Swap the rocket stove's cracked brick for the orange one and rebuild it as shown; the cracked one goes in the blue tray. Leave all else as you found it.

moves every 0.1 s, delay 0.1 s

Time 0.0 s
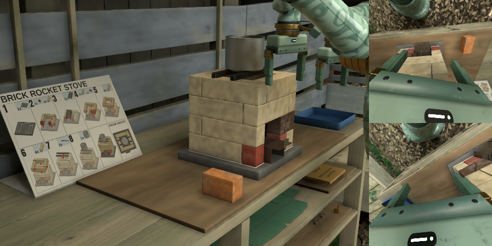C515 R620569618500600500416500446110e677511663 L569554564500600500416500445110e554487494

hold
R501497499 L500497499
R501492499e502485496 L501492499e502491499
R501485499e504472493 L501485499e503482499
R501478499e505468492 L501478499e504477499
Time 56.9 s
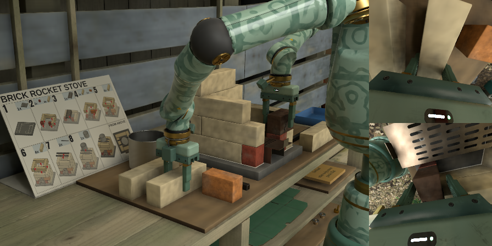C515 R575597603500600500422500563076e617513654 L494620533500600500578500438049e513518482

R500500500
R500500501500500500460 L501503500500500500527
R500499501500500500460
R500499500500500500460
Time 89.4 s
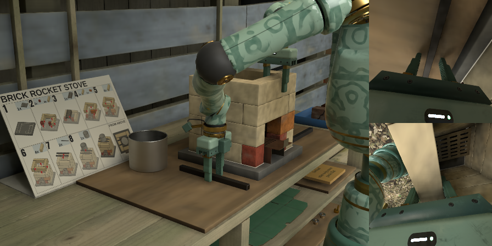C515 R570567597500600500422500563049e612494652 L520624557500600500563500578044e516531496

L500500500500500500471
hold
R500498500 L500498500
R500488500 L500489500
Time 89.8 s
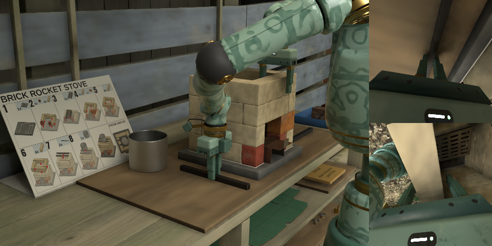C515 R570568597500600500422500563076e612494652 L520623557500600500563500578015e516531496

R500477500 L499477499500501500500
R502469500 L497464498500505500500
R503466503500500500470 L495453497500510500500
R510472513 L494448497500515500500
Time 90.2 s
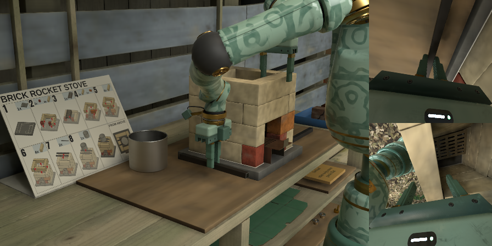C515 R570557597500600500422500563075e613488652 L519612557500600500567500574015e514525493

R518480525 L493446498499517500500
R524489535 L493445498499518500500
R527494541 L493445498499518499500
R528501541 L492445498499518499500
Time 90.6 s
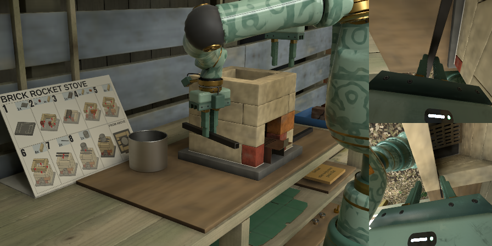C515 R578549609500600499422500563046e625482659 L516588556500600500584500555015e510512488

R526509539 L492445499500518500500e497465494
R523521535 L493446500500518500500e499468495
R521531532 L493446502499518500500e500471498
R519537529501500500500 L496448507499518500500
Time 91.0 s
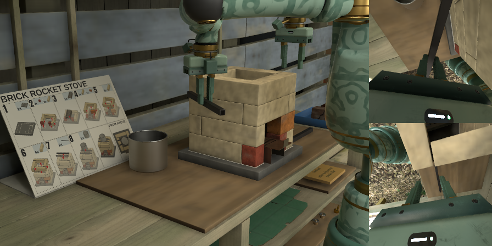C515 R589555625500600499422500563046e644484667 L512564556500600500595500530015e509498485

R517540528 L500453513500518500500
R516540528 L507464522500517500500
R515541526 L514476531500517500500
R514542524 L519486539500518500500
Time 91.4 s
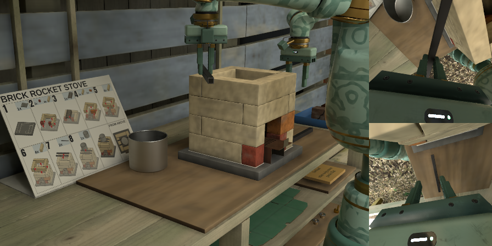C515 R597573637500600500422500563046e655493670 L514547563500600500600500504015e509487489

R513543523 L521492544500519500500
R508546517500500501500e502519499 L523497545500519500500
R503548510 L524499545501519500500
R499549504 L524501545501519500500
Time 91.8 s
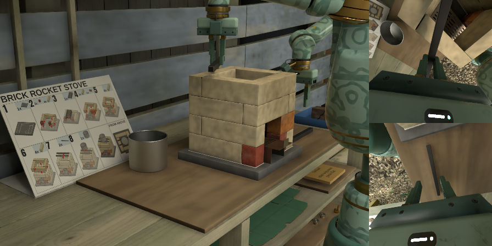C515 R602594646500600500422500563046e660501670 L524544582500600499597500476015e510484509

R496548501 L524503544501518500500
R495541500 L524505544501518500500
R496532499 L522506543501518500500
R497518498 L518507535501515500500
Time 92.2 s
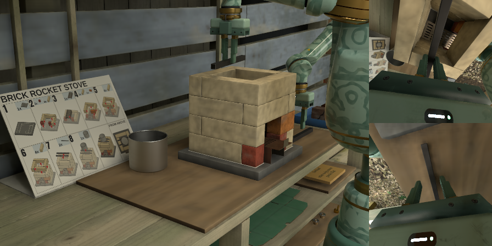C515 R601613647501600500422501562046e654513668 L535546601500600499586499449015e516484529

R498506498 L514507525501511500500
L508504513501506500500
hold
L500499500
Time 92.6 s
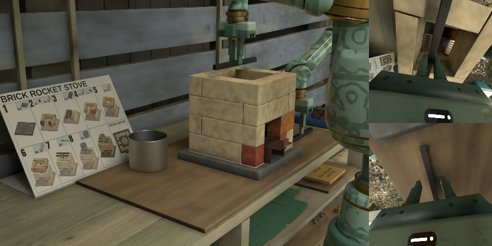C515 R600617647500600500422500563046e652516667 L540548610500600500578500438015e522485541

hold
hold
hold
R507504510 L499507500
R514510519 L499515500
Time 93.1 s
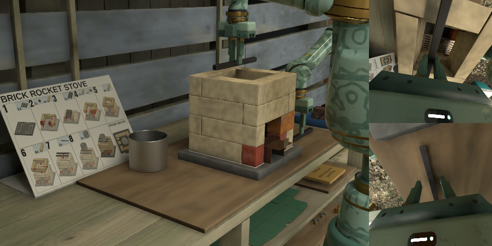C515 R600617647500600500422500562046e652516667 L540548611500600500578500438015e522486541

R515516521 L500516500
R513518517 L500512500
R508511509 L500506499
L500503499
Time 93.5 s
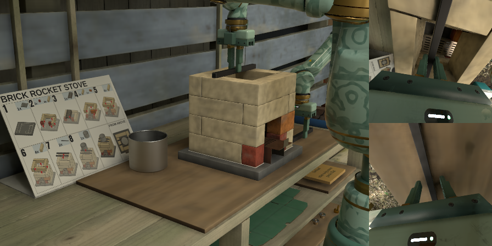C515 R607623655500600500422500563046e657518667 L539554611500600500578500438015e521489541

hold
R499500500500500500460 L500504499500500500530
R500500500500500500460
R500499500500500500465 L500502499
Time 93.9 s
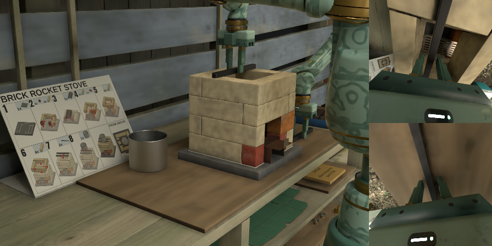C515 R607624655500600500422500562020e657518667 L539555611500600500578500438043e522489541

hold
R500497500 L501497499
R500488499 L500490499
R500477499 L498483499500500500504
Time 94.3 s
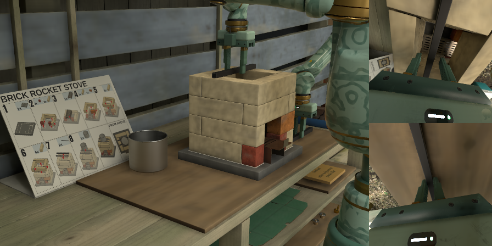C515 R607623655500600500422500562016e657518667 L539554611500600500578500438045e521490541

R499463499 L492480495
R498452499 L484480490
R496446498 L473485485
R495445498e509470504 L465491482
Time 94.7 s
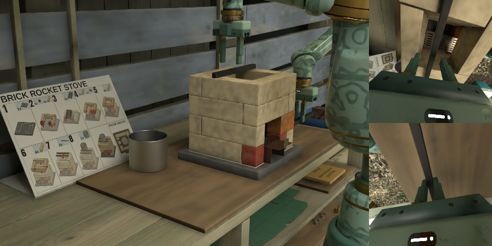C515 R606605655499600500422499563016e662510669 L534546608500600500578500438049e520485538

R495445498 L461497481
R495444497 L460501482
R495444497 L462504481
R494444497 L463508480
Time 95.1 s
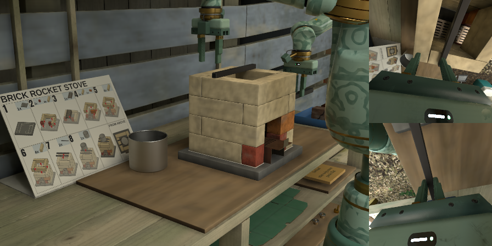C515 R603581654499600500422499563016e667497670 L517546600500600500578500438049e516483529

R493445496500500499500 L466515479
R492446495 L469521478
R490450491 L473526479
R486457486 L476530481
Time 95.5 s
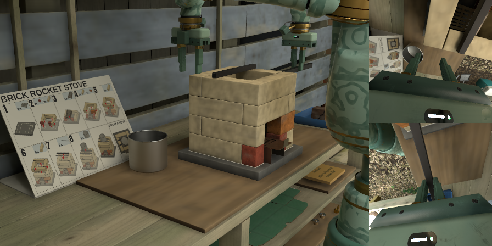C515 R600558652499600500422500563016e669488670 L502553591500600500578500438049e512487521

R479470477e473481497 L478533482
R472482469e461483495 L479534483
R466490462e453489493 L479535483
R464495459e449496490 L479535483500501501500
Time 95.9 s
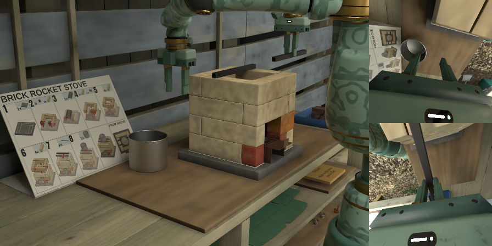C515 R589546642500600500422500563016e658479668 L492568584500600500578500438049e510495516

R464498458 L481534484
R464499458 L482535485
R464500457 L486534487
R464500457 L492532490
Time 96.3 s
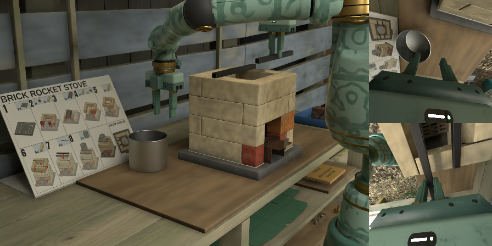C515 R573545624500600500422500563016e635478663 L483584577500600500578500437049e510504515

R465502458 L498527495
R466503460 L503521499
R471505468 L504511501
R479506476
